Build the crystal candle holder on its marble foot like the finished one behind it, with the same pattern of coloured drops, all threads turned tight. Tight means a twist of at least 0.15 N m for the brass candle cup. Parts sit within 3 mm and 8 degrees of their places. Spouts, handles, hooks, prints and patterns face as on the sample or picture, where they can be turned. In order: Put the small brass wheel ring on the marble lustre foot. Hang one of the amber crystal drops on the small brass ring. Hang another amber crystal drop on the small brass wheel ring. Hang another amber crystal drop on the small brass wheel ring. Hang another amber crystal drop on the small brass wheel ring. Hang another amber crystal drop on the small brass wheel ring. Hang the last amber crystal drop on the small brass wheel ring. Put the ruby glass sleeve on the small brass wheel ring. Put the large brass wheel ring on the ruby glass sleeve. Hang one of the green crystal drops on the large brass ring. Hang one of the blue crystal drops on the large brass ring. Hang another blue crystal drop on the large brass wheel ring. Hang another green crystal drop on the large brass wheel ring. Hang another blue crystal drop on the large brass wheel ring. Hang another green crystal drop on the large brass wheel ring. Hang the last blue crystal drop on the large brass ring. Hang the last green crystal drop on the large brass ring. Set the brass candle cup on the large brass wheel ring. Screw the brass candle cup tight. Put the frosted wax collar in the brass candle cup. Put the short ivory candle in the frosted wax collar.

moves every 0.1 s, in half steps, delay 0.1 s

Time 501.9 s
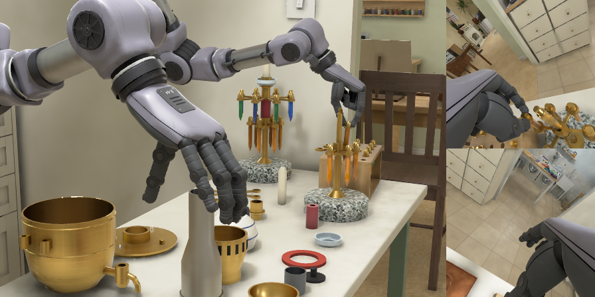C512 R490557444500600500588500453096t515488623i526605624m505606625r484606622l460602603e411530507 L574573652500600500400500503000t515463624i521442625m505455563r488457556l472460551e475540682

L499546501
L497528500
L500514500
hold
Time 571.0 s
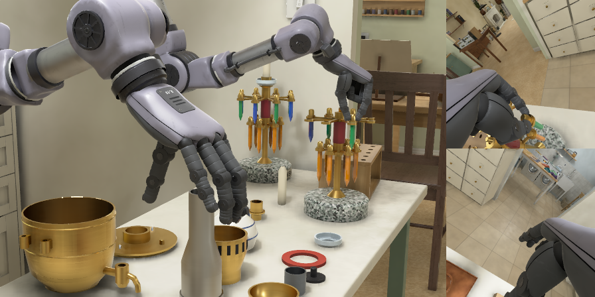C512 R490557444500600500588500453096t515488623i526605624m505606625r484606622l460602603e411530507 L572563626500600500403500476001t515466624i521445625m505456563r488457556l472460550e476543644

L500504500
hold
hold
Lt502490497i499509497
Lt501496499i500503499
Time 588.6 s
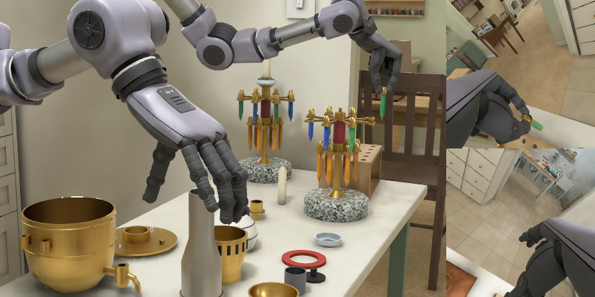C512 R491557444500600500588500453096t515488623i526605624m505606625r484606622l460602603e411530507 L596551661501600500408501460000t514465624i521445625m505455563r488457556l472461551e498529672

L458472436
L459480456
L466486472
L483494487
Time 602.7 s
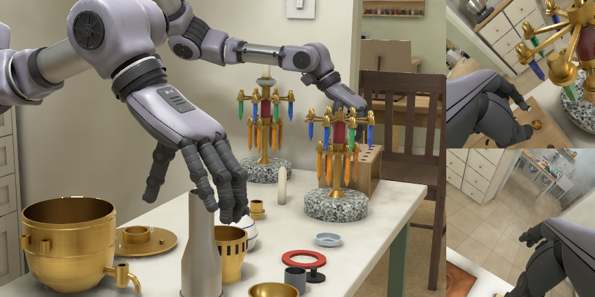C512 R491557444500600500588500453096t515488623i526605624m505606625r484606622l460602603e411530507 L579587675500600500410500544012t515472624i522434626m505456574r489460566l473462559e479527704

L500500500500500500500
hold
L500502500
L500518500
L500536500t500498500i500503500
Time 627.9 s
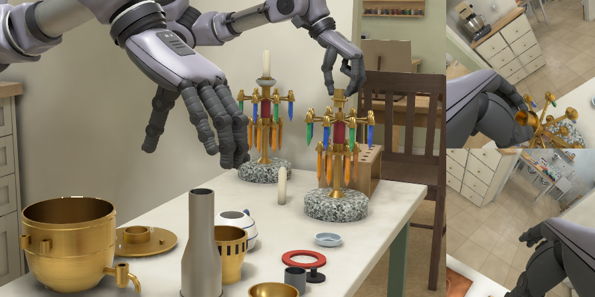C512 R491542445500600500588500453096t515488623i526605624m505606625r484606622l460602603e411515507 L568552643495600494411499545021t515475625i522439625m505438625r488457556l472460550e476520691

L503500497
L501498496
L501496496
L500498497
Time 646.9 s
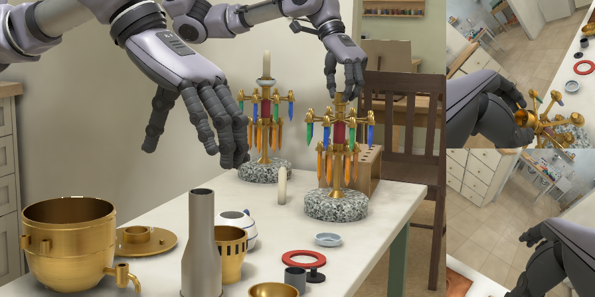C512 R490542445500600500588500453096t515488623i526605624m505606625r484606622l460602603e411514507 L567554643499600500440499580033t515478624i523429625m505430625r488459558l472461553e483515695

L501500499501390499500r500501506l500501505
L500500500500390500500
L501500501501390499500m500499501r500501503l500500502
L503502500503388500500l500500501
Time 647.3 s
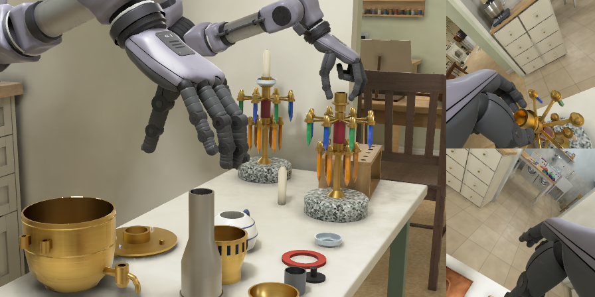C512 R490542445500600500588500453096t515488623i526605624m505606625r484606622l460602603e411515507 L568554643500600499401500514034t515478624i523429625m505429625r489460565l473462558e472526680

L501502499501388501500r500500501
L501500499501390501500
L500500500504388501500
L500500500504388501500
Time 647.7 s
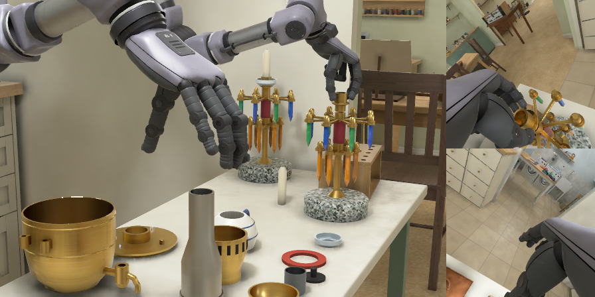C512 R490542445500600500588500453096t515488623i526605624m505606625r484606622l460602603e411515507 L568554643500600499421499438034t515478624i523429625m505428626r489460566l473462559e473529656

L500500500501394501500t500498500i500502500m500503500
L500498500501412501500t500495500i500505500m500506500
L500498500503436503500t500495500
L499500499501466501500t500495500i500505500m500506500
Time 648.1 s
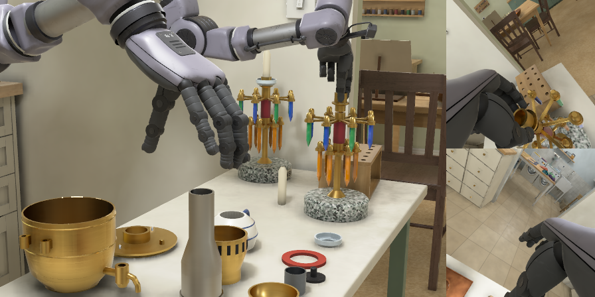C512 R491542445500600500588500453096t515488623i526605624m505606625r484606622l460602603e411515507 L568554643500600499479499402028t515475624i522432625m505432626r489460566l473462559e485523642

L499500499501488501500t500496500i500505500m500501499
Lt500501500i500505500m500501499
L500500500t500495499i500502499m500504498
L500500500500504500500t501488497i500505498m500508498r500500498l500500498
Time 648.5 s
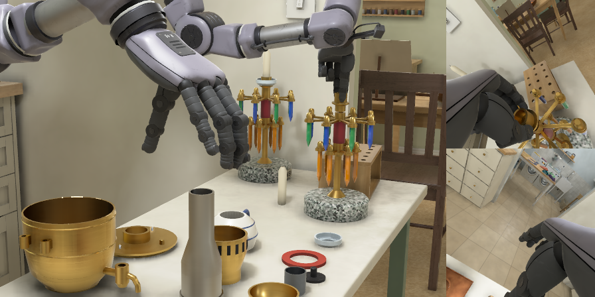C512 R491542445500600500588500453096t515488623i526605624m505606625r484606622l460602603e411515507 L568554643500600500489500401024t515473625i522435626m505433626r489460566l473462559e488521640

L499500499500522500500t502481494i499508497m500511496r500500497
L499500499500546500500t501484495m500509497l500500497
L499500499500576500500r500500497
L500500500500596500500t501484495r500500497l500500498
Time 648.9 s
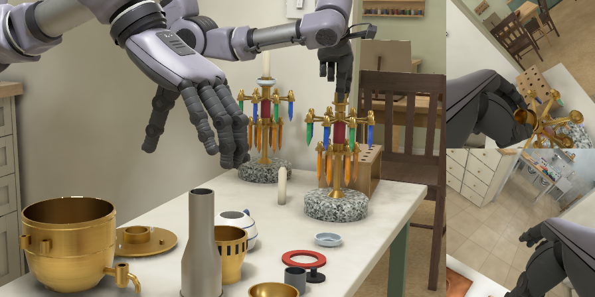C512 R491542444500600500588500453096t515488623i526605624m505606625r484606622l460602603e411515507 L568554643500600500465500406021t515471624i522435625m505434625r489460563l473462557e485523642

L500500500500604500500t501482494i499509497m500510496l500500498
L499500501500608500500r500500497l500500498
L499500501499608499500l500499498
L500500500497610500500r500499497l500499498
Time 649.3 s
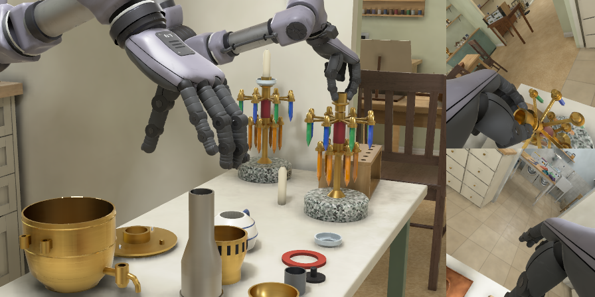C512 R490542444500600500588500453096t515488623i526605624m505606625r484606622l460602603e411514507 L568554643499600501410500457021t515471624i522436625m505435625r489460559l473462554e473529655

L500500500499608501500
L499500501500608500500
L499500501497608500500t501481494m500509497r500499499l500499498
L500500503497610500500
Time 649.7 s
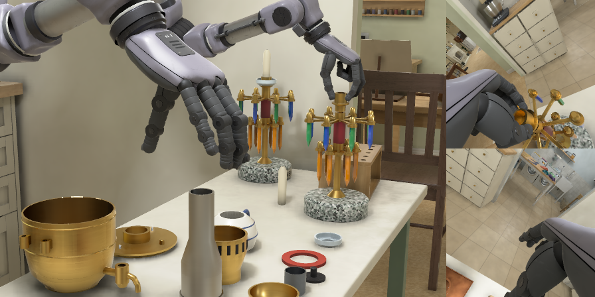C512 R490542444500600500588500453096t515488623i526605624m505606625r484606622l460602603e411514507 L567554643500600502406500534021t515472624i522436625m505435625r488459557l473461552e472527679

L501500501499608501500
L501500501497608503500r500499499l500499500
L503500503497608503500
L503500503499608501500
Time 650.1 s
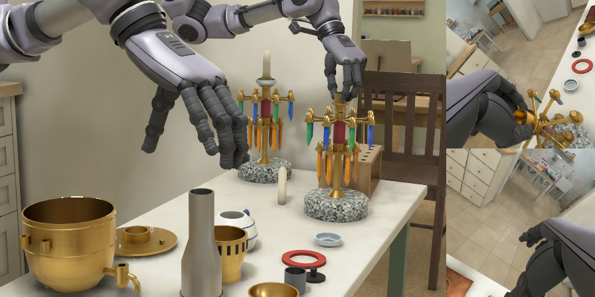C512 R491542445500600500588500453096t515488623i526605624m505606625r484606622l460602603e411515507 L567554643500600501459499591021t515472624i522436625m505436625r488458556l472460551e483516694

L501500501499608501500
L501500501499604501500t500485496i500506499m500506498
L503498500500584503500t500495499i500502500m500502500
L501498499500558503500t500501500i500500499m500499500
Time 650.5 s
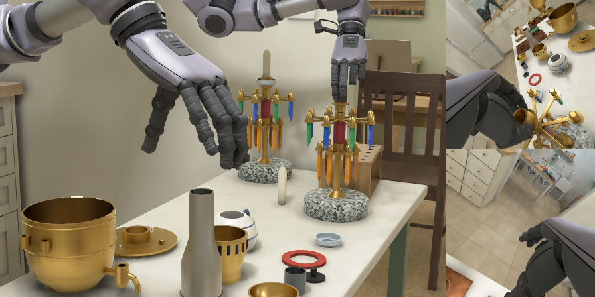C512 R490542445500600500588500453096t515488623i526605624m505606625r484606622l460602603e411515507 L567554643502600500533500594021t516472624i522436625m505435625r488457556l472460551e498510683

L501500499500512503500i500500499
L501500499501468501500t499500500i500499500
L500500500501428501500t499500500m500499500
L500500500500404500500t499502500i500497500m500497500
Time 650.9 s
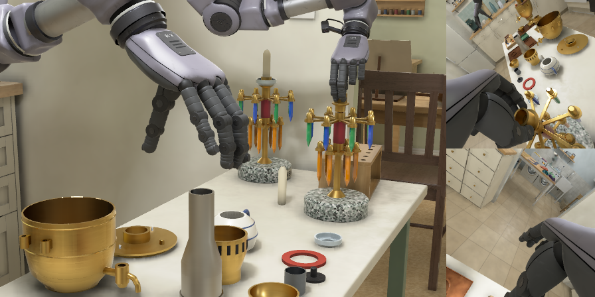C512 R491542445500600500588500453096t515488623i526605624m505606625r484606622l460602603e411515507 L568554643501600501532499595025t516475624i522434625m505435625r488457556l472460551e501509679

L499500501499394501500t500503500i500496500m500496500
L499500499497390500500t500504499
L499500499499392499500t500502500i500498500m500497500r500501503l500501502
L499500499499392499500i500499500r500501505l500501504
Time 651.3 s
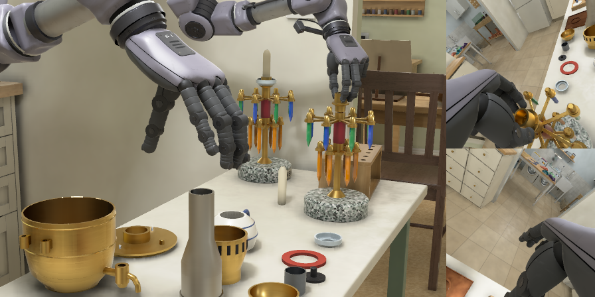C512 R491542445500600500588500453096t515488623i526605624m505606625r484606622l460602603e411514507 L567554643500600501448499586033t515478624i523430625m505430625r488458556l472460551e483515695

L501500499499390499500r500501505l500501504
L503502500501390499500i500499500m500499500r500501506l500501505
L501502499501388499500r500501505l500501504
L501500499503388500500r500501504l500501503
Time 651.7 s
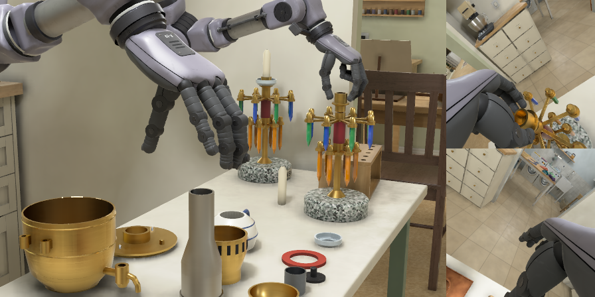C512 R490542445500600500588500453096t515488623i526605624m505606625r484606622l460602603e411515507 L568554643500600500405500532034t515478624i523429625m505429625r489459563l473461557e474524686

L501500501501392501500l500501502
L501500501501392501500
L500502500503390500500r500500501
L501500499504390501500
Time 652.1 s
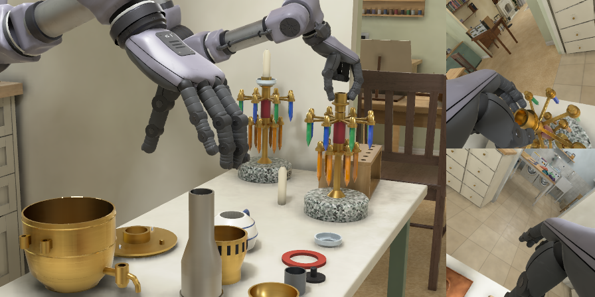C512 R490542445500600500588500453096t515488623i526605624m505606625r484606622l460602603e411515507 L568554643500600499410499455034t515478624i523429625m505429625r489460565l473462559e471530661

L501500499503390503500
L500498500501392501500t500498500m500502500
L500500500503410500500t500495500i500503500m500505500
L499498501504436501500
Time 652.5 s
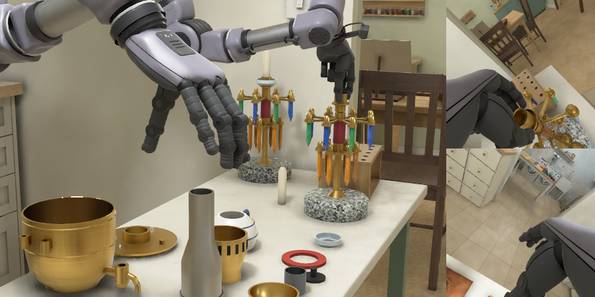C512 R491542444500600500588500453096t515488623i526605624m505606625r484606622l460602603e411515507 L568554643501600499467499406033t515477624i523429625m505430625r489460566l473462559e482525644

L497498500503466503500t500496500i500503500m500505500
L500500500500488503500t500496500i500503500m500505500
L500502500t500501500i500503501m500505500
L500500500500500500500t500501500i500503501m500500499
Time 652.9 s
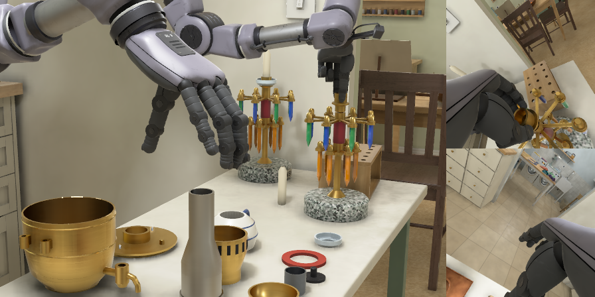C512 R491542445500600500588500453096t515488623i526605624m505606625r484606622l460602603e411515507 L568554643500600500488500401025t515473625i522433625m505435626r489460566l473462559e488521640

L499500499500504500500i500504500m500499499
L500500497500522500500t500499500i500502500m500501500
L500500497500546500500t500491498i500505498m500506499r500500499l500500499
L499502499500574500500t501484496i499508497m500510497r500500497l500500497
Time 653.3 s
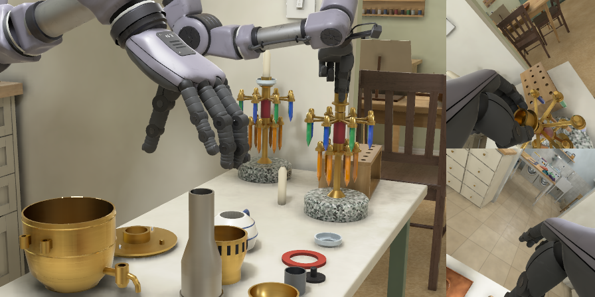C512 R491542445500600500588500453096t515488623i526605624m505606625r484606622l460602603e411515507 L568554643500600500478500403025t515474625i522434626m505434626r489460566l473462559e487522641

L499502499500596500500t502480494i499511497m500511496
L499502499499606499500r500500497
L500500500499608499500i499510497r500500497l500500498
L500500500500608500500l500500498
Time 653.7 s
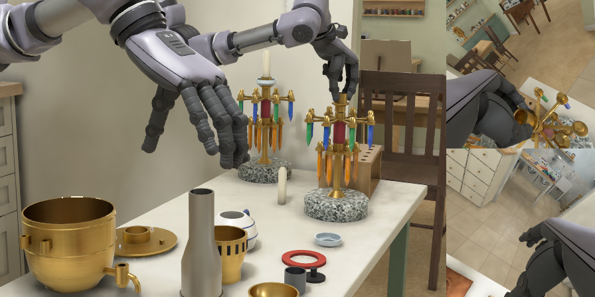C512 R491542445500600500588500453096t515488623i526605624m505606625r484606622l460602603e411514507 L568554643500600500420500440021t515472624i522436625m505436625r489460563l473462556e475528651

L500502500500608500500m500510496r500500497l500500498
L500502500500606500500t501481494r500500497l500499498
L500500500499610501500
L500500500499610501500r500499497l500499498
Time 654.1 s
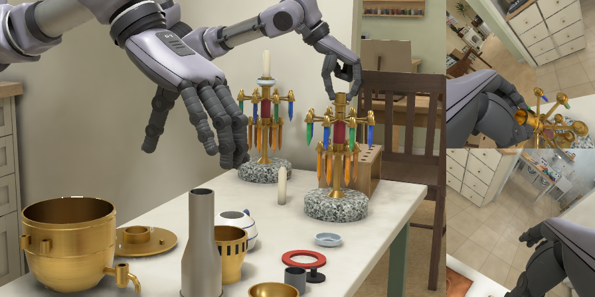C512 R490542445500600500588500453096t515488623i526605624m505606625r484606622l460602603e411514507 L568554643500600501401500515021t515472624i522437625m505436625r489460559l473462554e471528673

L500502500497606500500
L499502501497608500500
L500500503499606501500i499508498r500499499l500499499
L501502501500606503500
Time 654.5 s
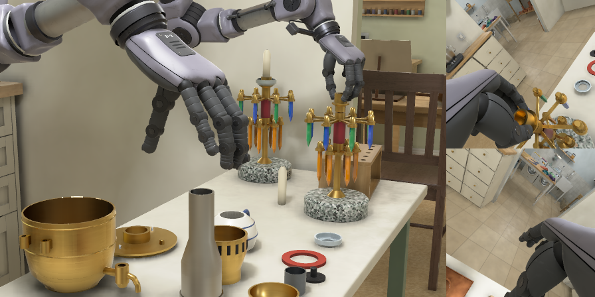C512 R491542445500600500588500453096t515488623i526605624m505606625r484606622l460602603e411515507 L567554643501600501441500581021t515472624i522437625m505437625r488459557l473461552e479518693

L501500501500610503500
L501500501499606501500
L501500501499604501500t501485496i500506498m500506498r500499500
L501500501500586503500t500495499i500502499m500502499r500499500
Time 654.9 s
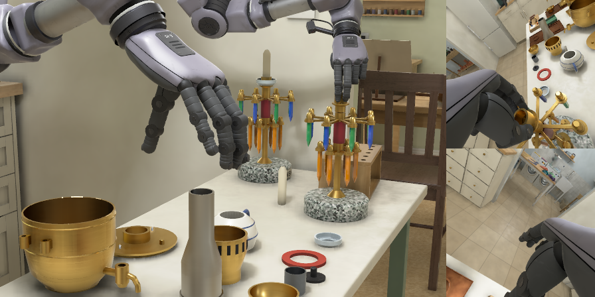C512 R490542445500600500588500453096t515488623i526605624m505606625r484606622l460602603e411515507 L567554643501600500516500599021t516472624i522436625m505437625r488458556l472460552e494511688

L501500499500558503500t500501500i500500499m500499500r500501500
L501500499500512503500t499501500i500499500r500501500
L500500500503468503500t499501500m500499500
L499502501503428503500
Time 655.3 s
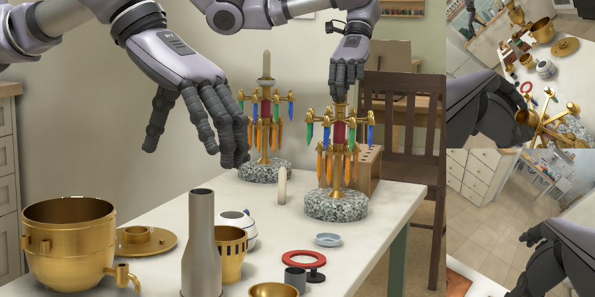C512 R491542444500600500588500453096t515488623i526605624m505606625r484606622l460602603e411515507 L568554643501600499543501590024t516475624i522435625m505436625r488458556l472460552e503509676

L499502501501402501500t500502500i500498500m500497500
L499502501500392500500t500504500i501494500m500494500r500501503l500501502
L500500500499392499500m500494500r500501505l500501504
L500500497499392499500t500502500r500502506l500501505
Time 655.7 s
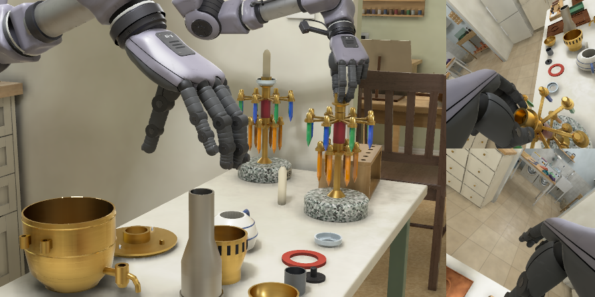C512 R490542445500600500588500453096t515488623i526605624m505606625r484606622l460602603e411515507 L567554643500600501475499597031t515477624i522431625m505431625r488459558l473461553e490512691

L501500499499390499500t500499500i500499500r500501506l500501505
L501500499500390500500t500499500r500500505l500501504
L501500501501392499500r500500503
L500500500501388499500r500500502
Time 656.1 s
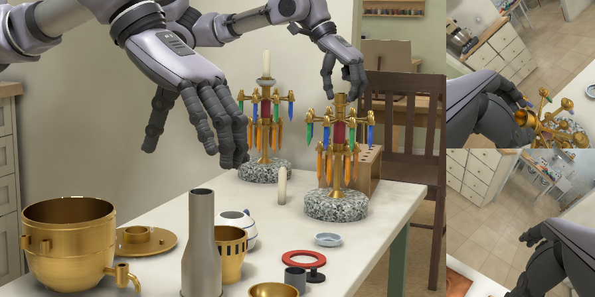C512 R490542445500600500588500453096t515488623i526605624m505606625r484606622l460602603e411515507 L568554643499600499414499551034t515478624i523428625m505429625r489460565l473462559e476521690

L500502500503388500500
L503500500503390500500
L503500500503390500500
L500502500503390500500
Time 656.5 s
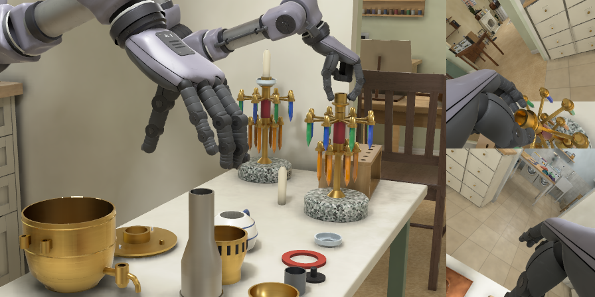C512 R491542444500600500588500453096t515488623i526605624m505606625r484606622l460602603e411515507 L568554643500600499403500475034t515478624i523428625m505429625r489460566l473462559e471529667

L500500500504388501500
L500500500503390503500
L500498500501394501500t500498500i500501500m500501500
L500498500503410500500t500495500i500505500m500505500
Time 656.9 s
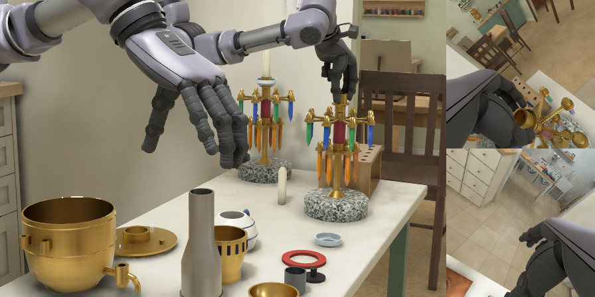C512 R491542444500600500588500453096t515488623i526605624m505606625r484606622l460602603e411515507 L568554643500600498451499413034t515478624i523428625m505429625r489460566l473462559e478527648

L500498500504436501500
L499500501503464503500t500495500i500505500m500505500
L500498500t500496500i500505500m500505500
Lt500501500i500505500m500500499
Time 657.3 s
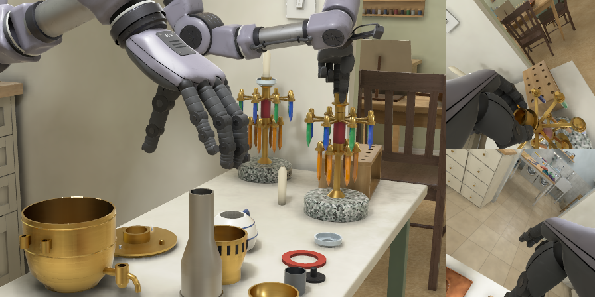C512 R491542445500600500588500453096t515488623i526605624m505606625r484606622l460602603e411515507 L568554643500600500488500401025t515473625i522434625m505433625r489460566l473462559e488521641

Lt500498500i500501500m500501500
L499500499t500490497i500503498m500504498r500500499l500500499
Lt501482495i500507497m500508497r500500497l500500497
L499500499t501482495i499508498m500509497
L499500499t501484495i499509498r500500497
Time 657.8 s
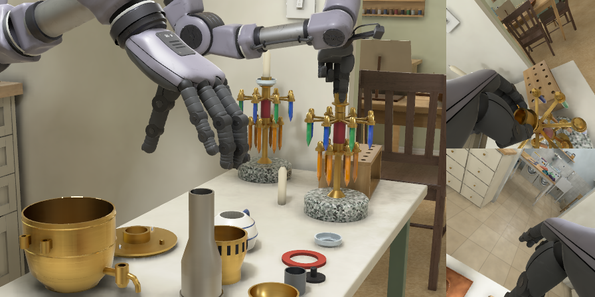C512 R491542444500600500588500453096t515488623i526605624m505606625r484606622l460602603e411515507 L568554643500600500488500401022t515471624i522434625m505434625r489460565l473462558e488521640

Lt501484495r500500497l500500498
Lm500509497l500500498
Lt501482494i499510497m500510496r500500497l500500498
Lr500499497l500499498
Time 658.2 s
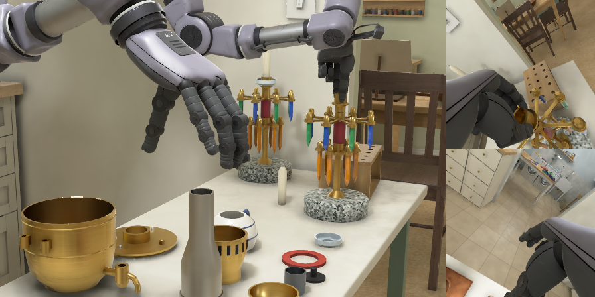C512 R491542445500600500588500453096t515488623i526605624m505606625r484606622l460602603e411515507 L568554643500600500488500401021t516471624i522434625m505434625r489460561l473462555e488521640

L499500499500512500500l500499498
L500500497500532500500r500499497l500499498
L501500499499560501500
L500500500499588501500
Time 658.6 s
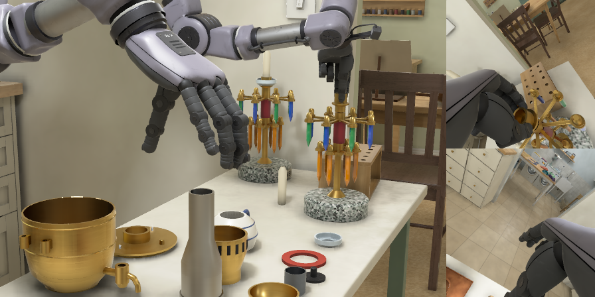C512 R491542445500600500588500453096t515488623i526605624m505606625r484606622l460602603e411515507 L568554643500600500478500402021t516470624i522434625m505434625r488459558l473461553e486522641

L499500499499604499500r500499499l500499499
L499500499499606499500
L500500500499606499500
L500500500500608500500
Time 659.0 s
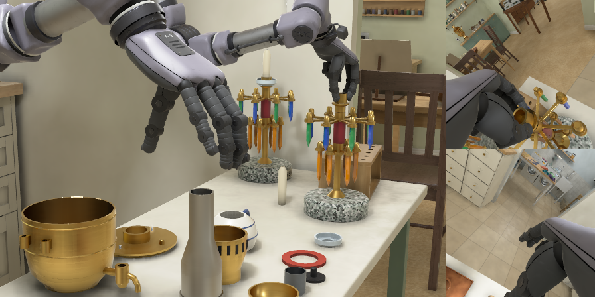C512 R490542445500600500588500453096t515488623i526605624m505606625r484606622l460602603e411514507 L568554643499600500420499440021t515471624i522435625m505434625r488458556l472460551e474529653

L500500500500608500500
L500500500499610499500
L500500500497606500500
L500500500499608501500
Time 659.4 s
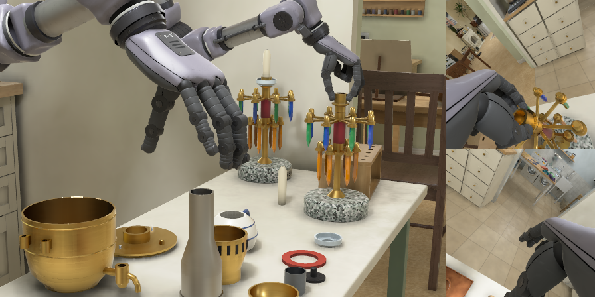C512 R490542445500600500588500453096t515488623i526605624m505606625r484606622l460602603e411514507 L568554643500600501401500515021t515472624i522436625m505435625r488458556l472460551e471528676

L501500501499608501500
L501500501499606501500
L501500501499608501500
L503500500497608503500
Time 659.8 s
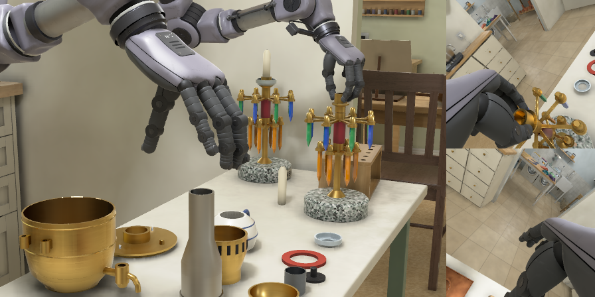C512 R490542445500600500588500453096t515488623i526605624m505606625r484606622l460602603e411515507 L567554643500600502442499581021t515472624i522436625m505436625r488458556l472460551e481517694

L503500500497608503500
L503500500499606501500
L501500499499596501500t501490498i500504499m500504499
L503498497500576503500t499500500i500501500m500500501
